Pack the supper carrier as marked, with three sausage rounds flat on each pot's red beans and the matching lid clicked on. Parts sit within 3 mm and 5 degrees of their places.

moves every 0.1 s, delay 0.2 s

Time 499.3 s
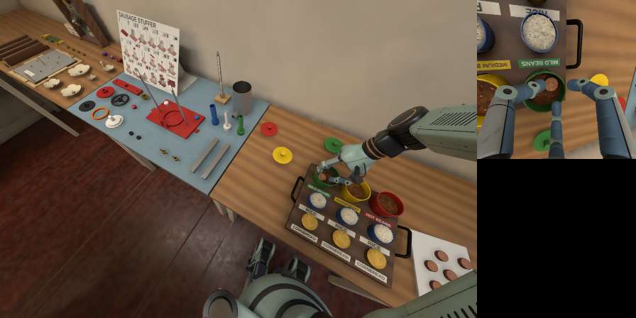C561 R579627311467595501454483587040t500472646i524514646m476514646e566515251

R497500502505501497500
R494500504511502493500
R493501505515502492500
R493503506516503492500
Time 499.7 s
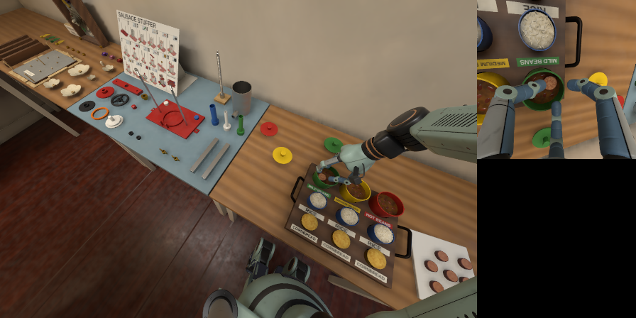C561 R578628312470595506454480587040t500472646i524514646m476514646e565514249

R494507505514503493500
R495510503510502494500
R498509502505501497500
R500506501
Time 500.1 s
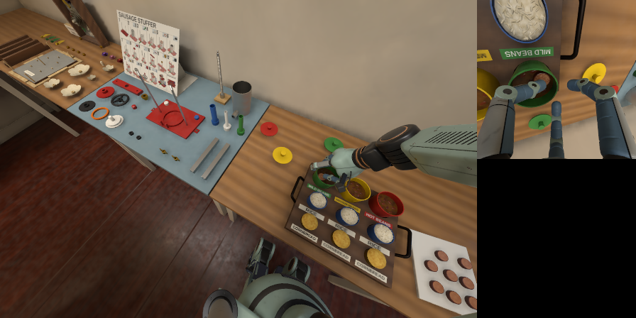C561 R575630315482595527455468583040t500472646i524514646m476514646e561510242

R500503502
R499502503
Rt500498501
R499501502t500497501
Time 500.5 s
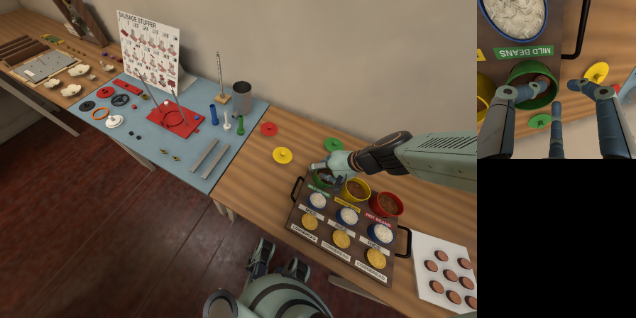C561 R575632316484594530454466582039t500474645i524514646m476514646e560510243

R499501501t500496502
R499500501t500496502
R500494500t500495502
R500489500t500495502
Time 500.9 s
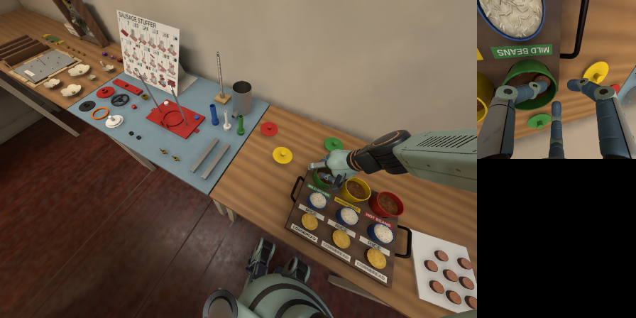C561 R575632316484594530454466582039t500474646i524514646m476514646e560510243

R500486500t500499500
R500488500t500502499
R500493500
hold
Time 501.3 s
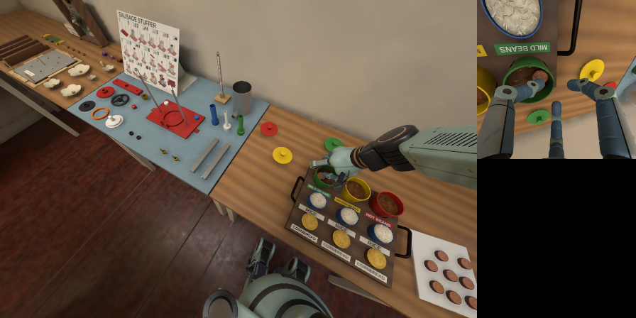C561 R575627316484594530454466582041t500470647i524514646m476514646e559509241

hold
R507500493499500499500
R515500485
R524500476498500499500
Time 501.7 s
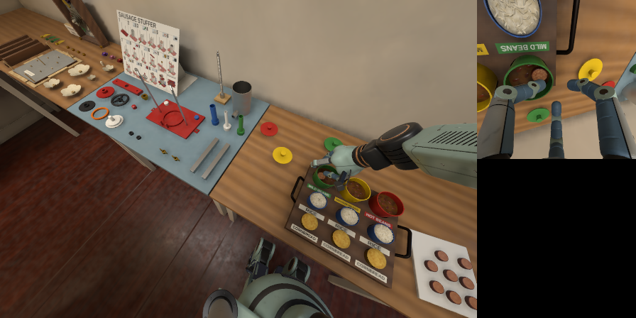C561 R575626316484594529454466582040t500472647i524514646m476514646e559508239

R531500469496500498500
R535500465495500497500
R537500462495500497500
R538500461495500497500
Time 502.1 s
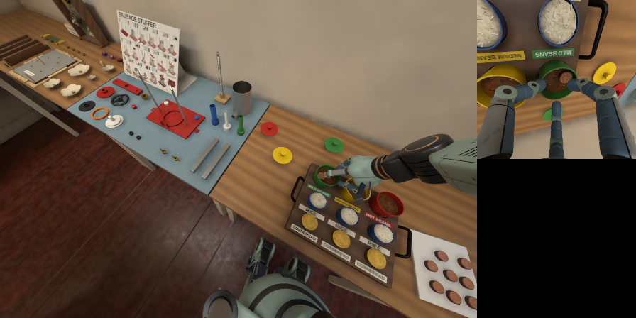C561 R586626305486596526454471584040t500472647i524514646m476514646e559507236

R538500462495500497500
R538500463495500497500
R538500462495500497500
R538500461495500497500
